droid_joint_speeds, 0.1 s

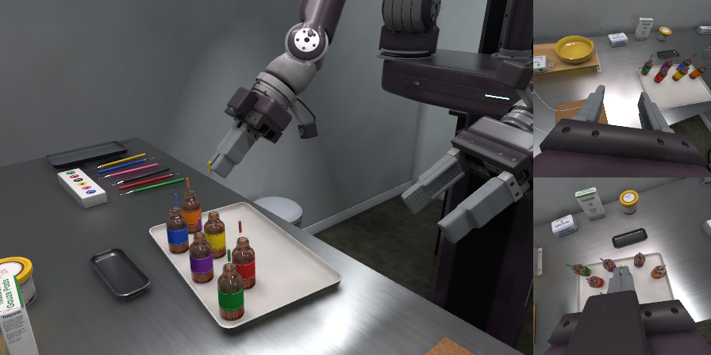R joints -13 30 42 73 61 -16 -45, 630 -109 1005, 70 -8 -71, -12 -99 0, 3. L joints 14 23 39 100 -48 -40 -165, 555 198 1026, 75 -32 -59, -41 -91 -3, 60. Torso joints 790. Camera 961 411 1252, -58 -71 -40, -77 63 -1

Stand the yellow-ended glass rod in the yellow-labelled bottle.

[0.01, 0.25, 0.35, -0.46, -0.40, -0.07, 0.41, 1.00, 0.00, 0.00, 0.00, 0.00, 0.00, 0.00, 0.00, 0.37, 0.000]
